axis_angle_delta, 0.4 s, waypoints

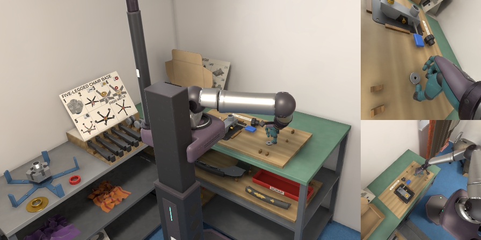R 535 -121 818, 0 0 -100, 65 76 0, 29, tips 16 17 107, 16 77 108, 6 44 74, -10 40 66, -22 39 60. Base. Camera -884 -801 1853, 63 60 -49, 64 -76 -9

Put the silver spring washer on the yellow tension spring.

position: -0.6 0.5 -2.5; rotation: -0.69 -0.72 -0.09 0.1; gripper: 2.9; thumb: 0.0 0.0 0.0; index: 0.0 0.0 0.0; middle: 0.0 0.0 0.0; ring: 0.0 0.0 0.0; little: 0.0 0.0 0.0
base: 0.0 0.0 0.0
